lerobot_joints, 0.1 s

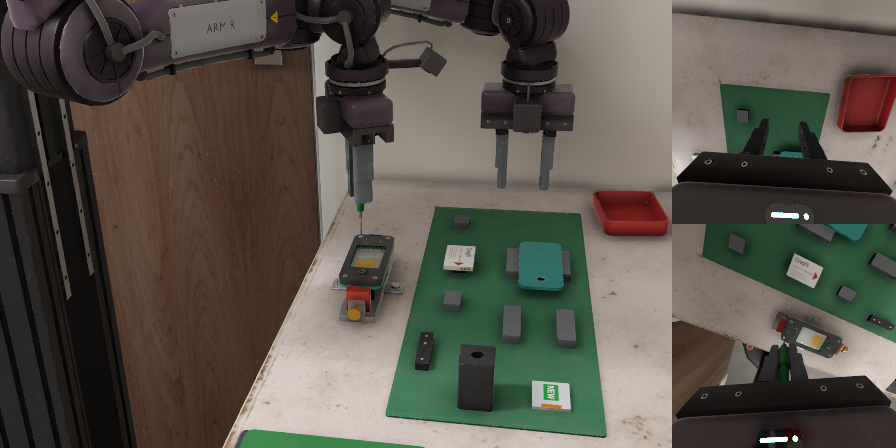R joints 2 -5 -66 85 69 -90 148, 284 73 101, 0 0 -100, 47 -88 0, 13. L joints 8 6 0 76 -46 -81 -45, 470 216 65, 0 0 -100, 100 1 0, 42. Torso joints 889. Base. Camera 464 -847 496, -20 88 -42, 98 21 -4
{"right_j1.pos": 2.1, "right_j2.pos": -4.7, "right_j3.pos": -65.6, "right_j4.pos": 84.9, "right_j5.pos": 69.3, "right_j6.pos": -89.8, "right_j7.pos": 148.3, "right_grip.pos": 12, "left_j1.pos": 8.5, "left_j2.pos": 6.3, "left_j3.pos": -0.2, "left_j4.pos": 75.6, "left_j5.pos": -45.9, "left_j6.pos": -81.4, "left_j7.pos": -44.8, "left_grip.pos": 38, "t1.pos": 889.2, "forward.pos": 0.0, "left.pos": 0.0, "turn_left.pos": 0.0}

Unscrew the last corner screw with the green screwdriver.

{"right_j1.pos": 1.4, "right_j2.pos": -5.0, "right_j3.pos": -64.8, "right_j4.pos": 84.6, "right_j5.pos": 68.8, "right_j6.pos": -88.9, "right_j7.pos": 148.0, "right_grip.pos": 0, "left_j1.pos": 8.4, "left_j2.pos": 6.3, "left_j3.pos": -0.2, "left_j4.pos": 75.6, "left_j5.pos": -45.9, "left_j6.pos": -81.4, "left_j7.pos": -44.8, "left_grip.pos": 38, "t1.pos": 889.2, "forward.pos": 0.0, "left.pos": 0.0, "turn_left.pos": 0.0}
